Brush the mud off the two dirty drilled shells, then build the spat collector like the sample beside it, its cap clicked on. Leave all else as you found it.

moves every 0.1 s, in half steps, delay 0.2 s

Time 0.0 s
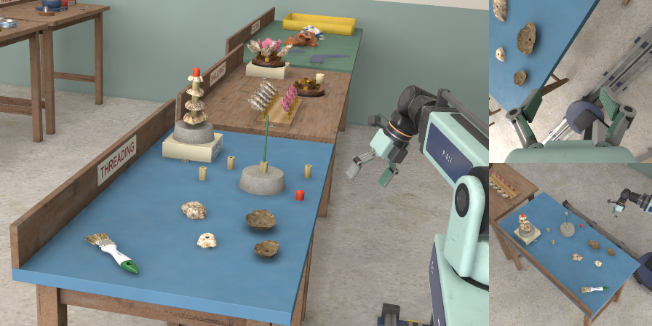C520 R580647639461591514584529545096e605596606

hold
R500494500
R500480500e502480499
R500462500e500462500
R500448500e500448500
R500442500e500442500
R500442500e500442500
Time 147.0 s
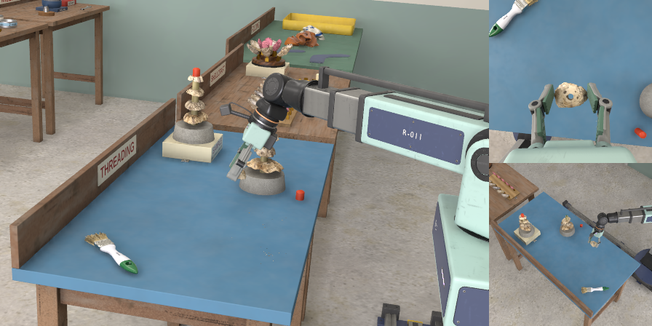C520 R502643642456590503508500600058e541593619

R545436599500516500500
R538446608500516500500
R531458616500516500500
R526472621500516500500
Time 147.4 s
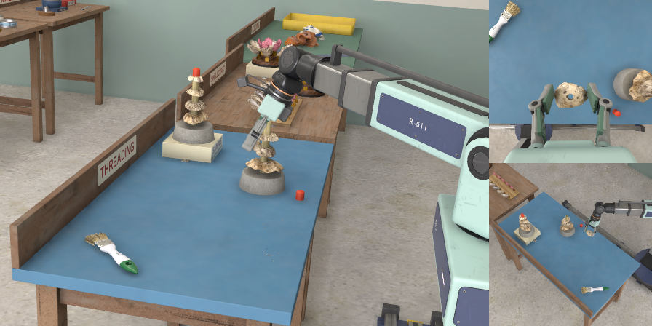C520 R511630658457590508518500598058e548582631

R523482624501514498500
R520488627501514498500
R518490627502514501500
R518490627502516501500
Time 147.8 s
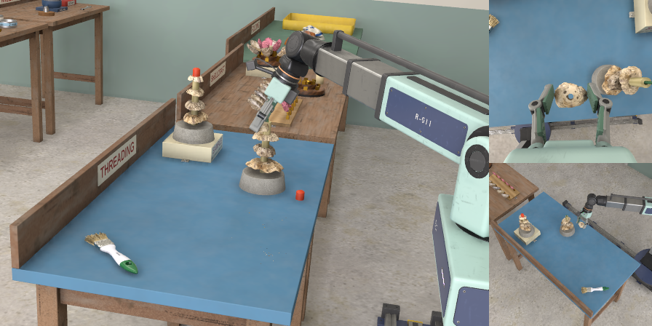C520 R515625680458590511527500596058e550576649

R516490626502516501500
R516492624500516500500
R513498608500512500500
R513506588500510500500
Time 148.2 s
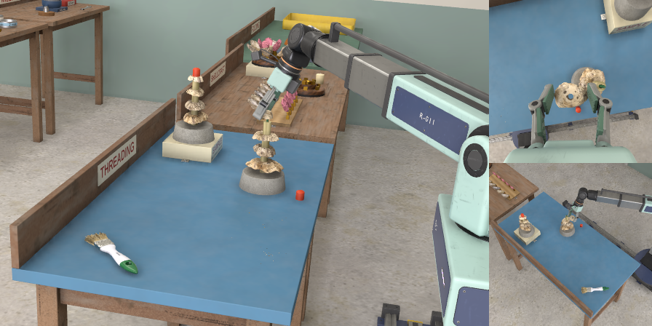C520 R519623705459590516537500593058e552574673

R507506552
hold
R501500504
hold
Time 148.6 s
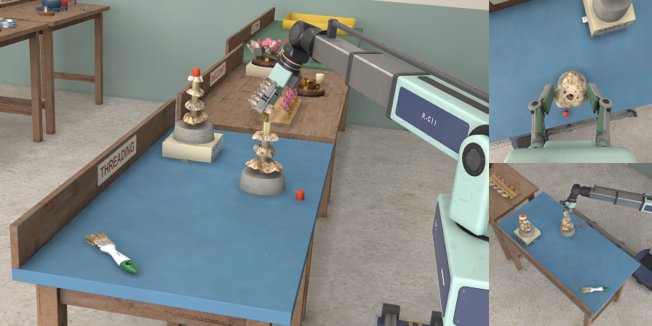C520 R520624717460590518541500591058e552575684

hold
R502514499
R507528496
R507538496
R505538497
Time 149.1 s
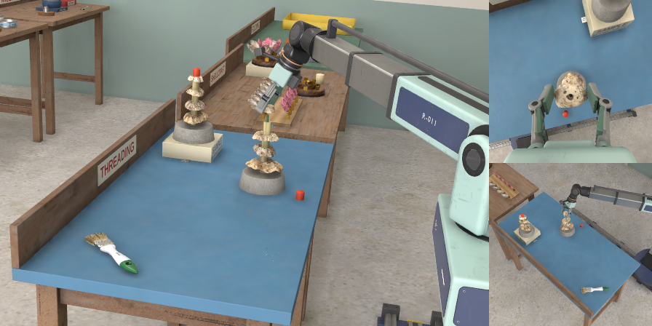C520 R521625717460590518541500591058e553576683

R500538500
R500536500
R500526500
hold
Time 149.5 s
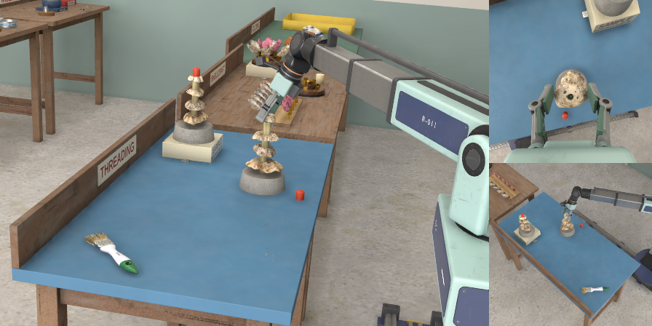C520 R521631716460590518541500591058e553581683

hold
hold
R500506500501500498523
hold
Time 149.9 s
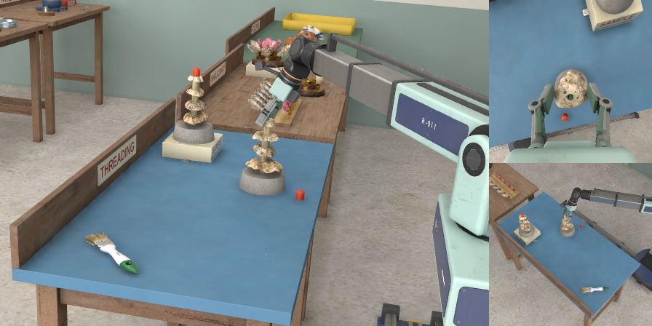C520 R521634716460590518541500591058e553583683

hold
hold
hold
hold
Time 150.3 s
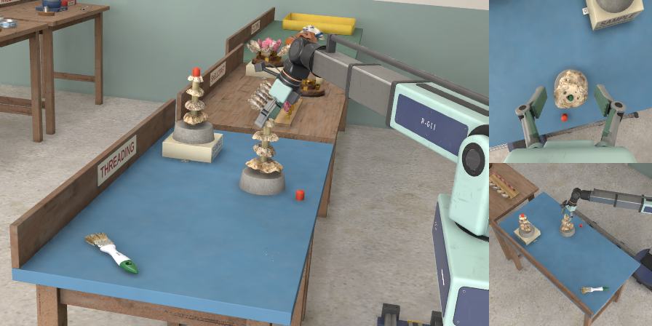C520 R521635716460590518541500591082e553584683

R519458493500502500468
R537422482498502499500
R560410462499504498500
R573432445497506497500
R584466430497506495500
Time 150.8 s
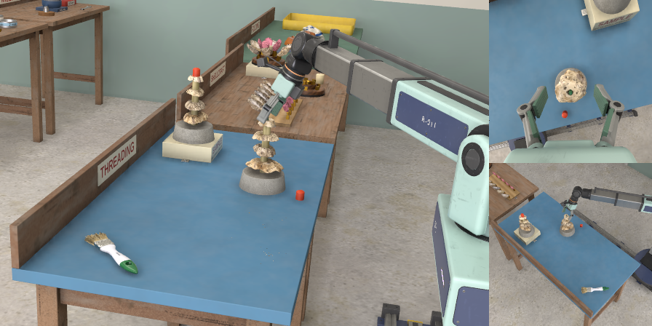C520 R524629715461590518542500591073e555579681

R590494423497506495500
R587532426497508495500
R576564437497508495500
R553596456497508495500
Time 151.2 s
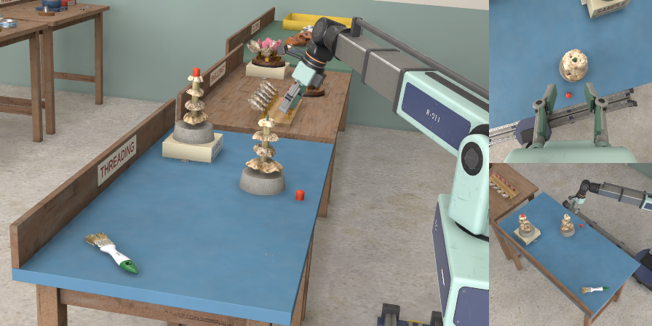C520 R538620704463591518545500589050e567571670

R533616474497508495500
R514626488497508495500
R506630495497506495500
R502628499497506495500
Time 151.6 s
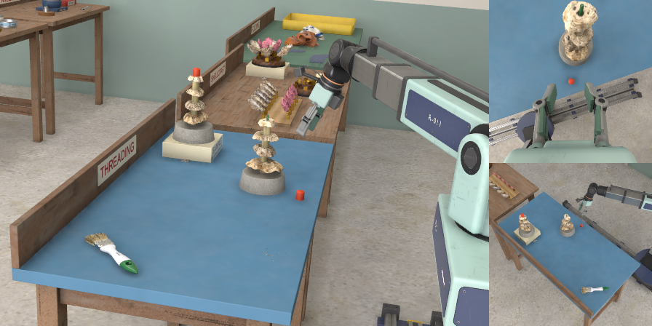C520 R549635695467592519549500587050e575583660

R502624501497506495500
R500608500499506496500
R500588500499504498500
R500552500
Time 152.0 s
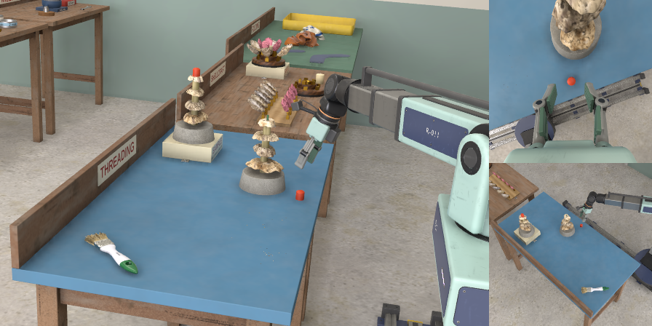C520 R550657694470594519553500585050e574602660

R502524501
hold
hold
hold
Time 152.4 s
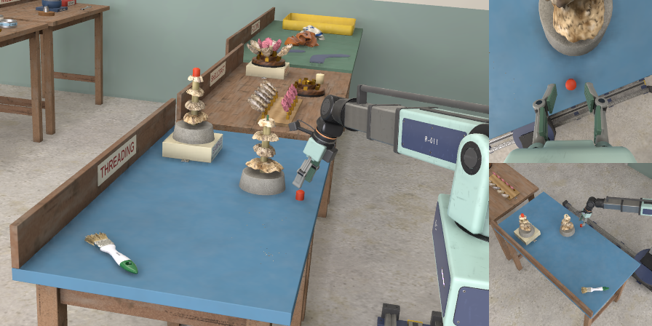C520 R550669695471594519554500584050e573612660

R498518501
R494534505501500498500
R494546505
R497542503
R500530500
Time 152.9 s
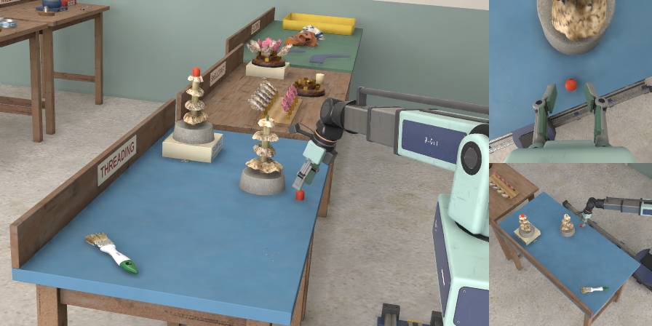C520 R549672695472594518554500584050e573614661

hold
hold
hold
R500500500500500500460
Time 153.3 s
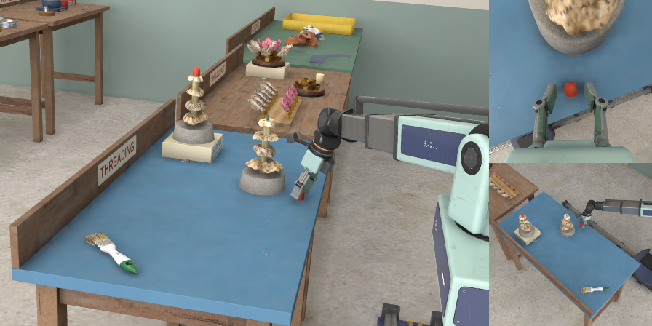C520 R549678695472594519554499584050e572619661

R500500500500500500460
R500500500500500500460
R500500500500500500460
hold
R500500500
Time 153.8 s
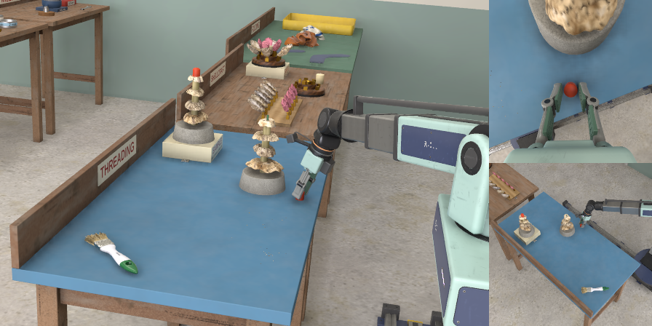C520 R549678695472594519554499584023e572619661

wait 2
R498454501
R497408503
R492372506
R487368509
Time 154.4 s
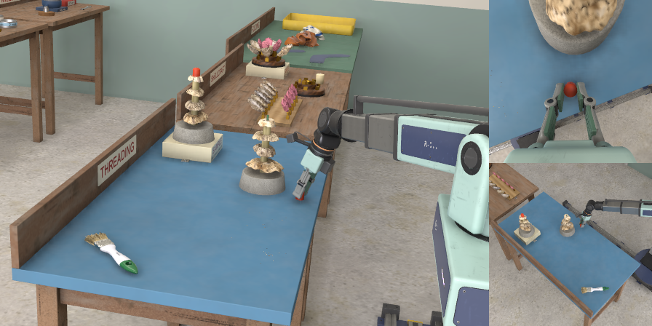C520 R549676695472594519554499584022e572618661

R481368513
R481368515
R478368516
R473370519
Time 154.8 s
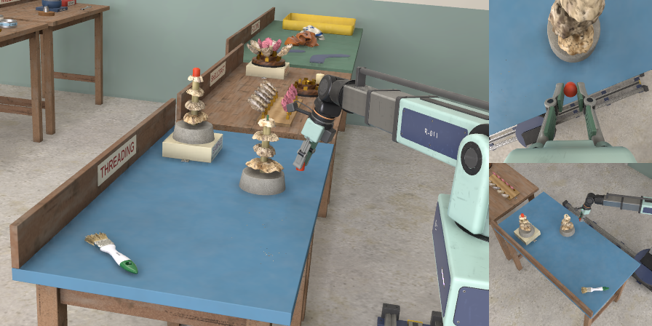C520 R547653697472594519554499584022e571598662

R462378528
R448392541
R426428557
R412464569
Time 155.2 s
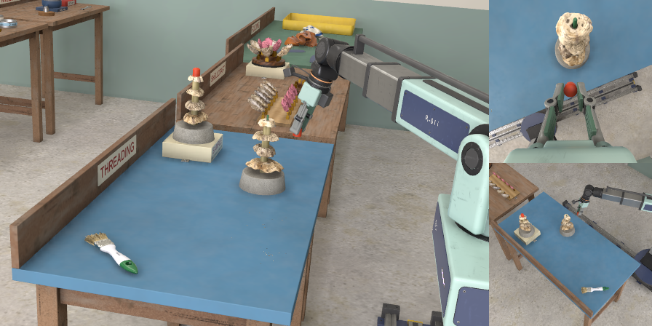C520 R543630700472594519554499584022e566578666

R412496569
R428508558
R456510535
R479506514
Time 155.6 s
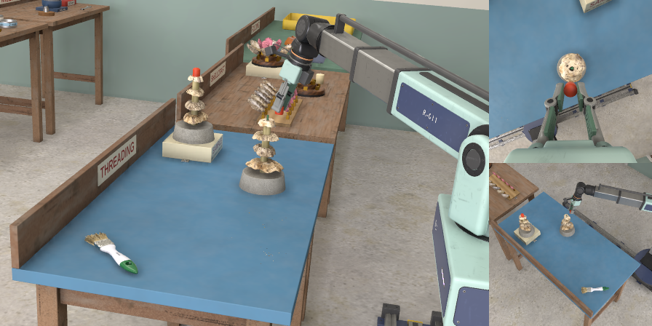C520 R529621711472594519554499584022e554570677

hold
hold
hold
R502510501
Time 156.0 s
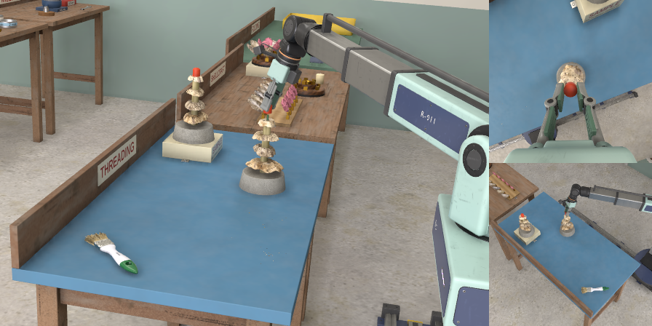C520 R523622715472594519554499584022e549571682

R504520499
R504526499
R502526501
R499522502500498500500
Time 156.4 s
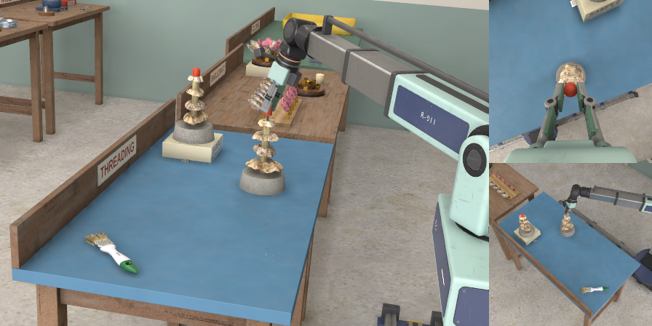C520 R523624715472594519554499584022e549572682

R499522502
R498526501
R497532503
hold
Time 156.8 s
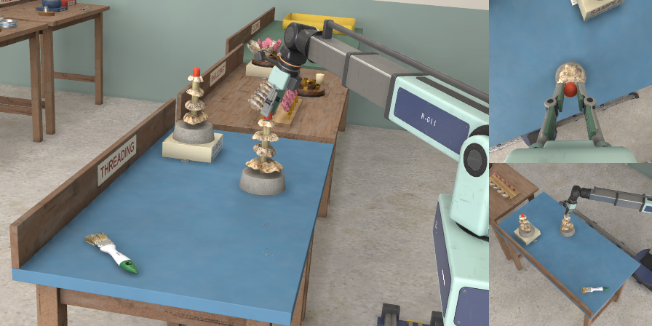C520 R523627715471594519553499585022e549575682

hold
hold
R499514502
R500500500
R502498501
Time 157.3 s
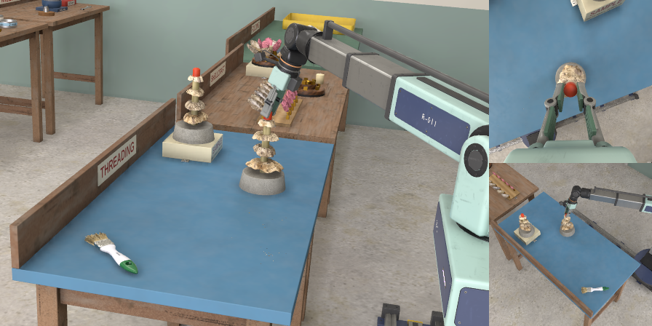C520 R523627715471594519553499585022e549576682

hold
R502496499
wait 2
R502496499500500500538
hold
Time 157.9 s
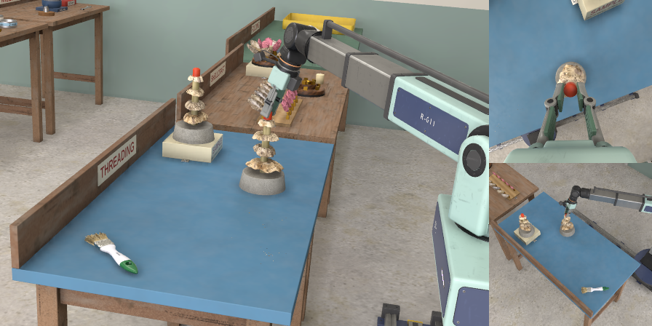C520 R523627715472594519553499585022e549575682

hold
hold
hold
hold
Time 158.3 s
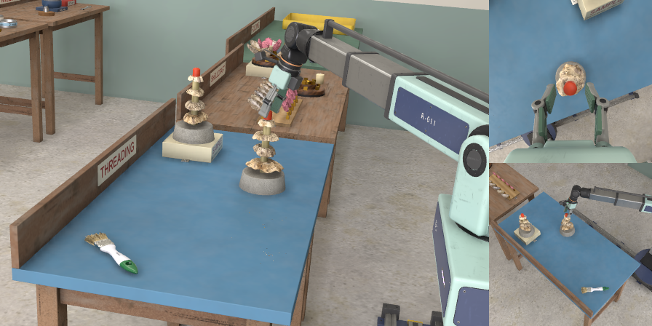C520 R524626715471594519553499585061e550575682

R507482496
R521448486
R539418474
R550408465
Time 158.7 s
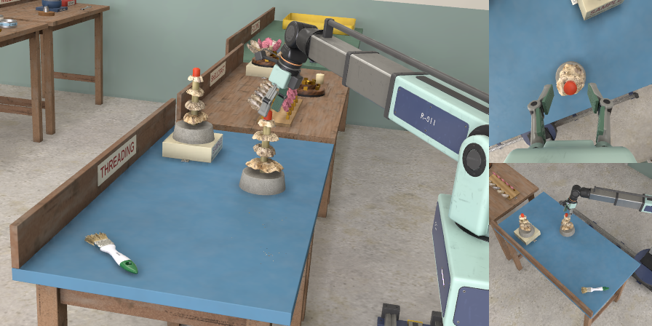C520 R524625715472594519553499585060e550574681

R552418466
R547434468
R534454477
R519476487
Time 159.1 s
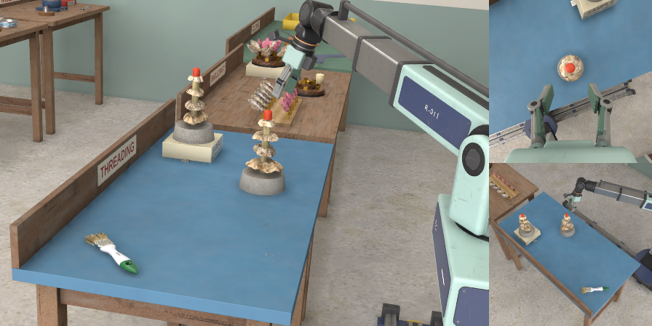C520 R534608709471594519553499585060e559559675

hold
hold
hold
hold
